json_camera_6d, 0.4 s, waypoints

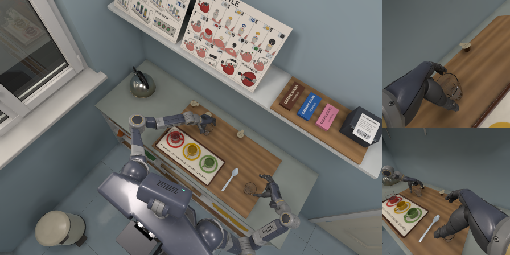R 361 311 1266, -59 -2 81, 40 -87 28, 90, tips 16 -6 124, 24 99 125, 6 99 125, -10 40 66, -21 39 59. L 111 3 1590, 11 51 86, -84 51 -19, 92, tips 15 7 124, 23 -100 126, 6 -101 125, -10 -40 66, -21 -39 60. Base. Camera 2347, 5 -42 -91
{"right": {"position": [0.361, 0.311, 1.266], "rotation": [-0.697, -0.491, -0.523, 0.405, -0.871, 0.279], "gripper": 0.090, "thumb": [0.016, -0.006, 0.124], "index": [0.024, 0.099, 0.125], "middle": [0.006, 0.099, 0.125], "ring": [-0.010, 0.040, 0.066], "little": [-0.021, 0.039, 0.059]}, "left": {"position": [0.111, 0.003, 1.590], "rotation": [0.537, 0.694, -0.481, -0.836, 0.513, -0.194], "gripper": 0.092, "thumb": [0.015, 0.007, 0.124], "index": [0.023, -0.100, 0.126], "middle": [0.006, -0.101, 0.125], "ring": [-0.010, -0.040, 0.066], "little": [-0.021, -0.039, 0.060]}, "base": [0.000, 0.000, 0.000]}

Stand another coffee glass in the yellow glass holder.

{"right": {"position": [0.361, 0.311, 1.265], "rotation": [-0.697, -0.491, -0.523, 0.405, -0.871, 0.278], "gripper": 0.090, "thumb": [0.016, -0.006, 0.124], "index": [0.024, 0.099, 0.125], "middle": [0.006, 0.099, 0.125], "ring": [-0.010, 0.040, 0.066], "little": [-0.021, 0.039, 0.059]}, "left": {"position": [0.111, 0.005, 1.594], "rotation": [0.537, 0.693, -0.481, -0.836, 0.512, -0.195], "gripper": 0.088, "thumb": [0.015, 0.003, 0.124], "index": [0.023, -0.097, 0.126], "middle": [0.006, -0.097, 0.125], "ring": [-0.010, -0.040, 0.066], "little": [-0.021, -0.039, 0.059]}, "base": [0.000, 0.000, 0.000]}
